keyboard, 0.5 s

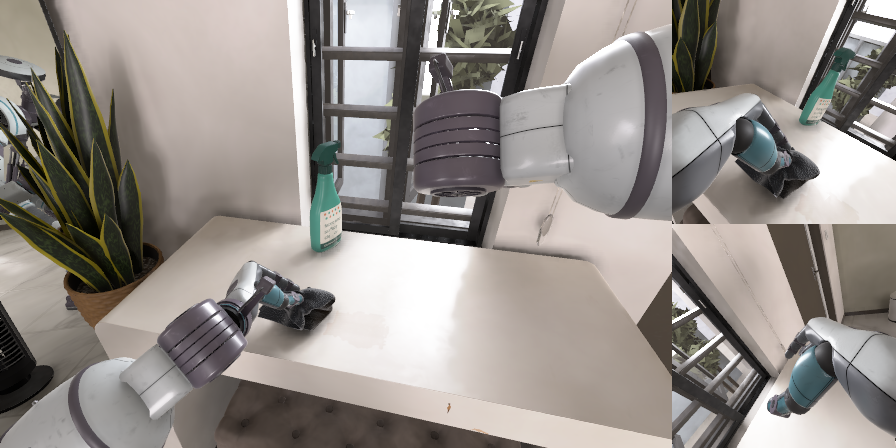R 223 210 504, -3 57 82, 100 0 3, 53, tips 22 7 153, 21 108 155, 9 54 92. L -87 459 499, 61 62 49, 56 10 -82, 4, tips 17 -43 153, 26 -64 155, 5 -70 154. Camera 1334, 0 52 86, 100 0 0

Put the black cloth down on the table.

R> d1 L> a68 f14 w3 x4
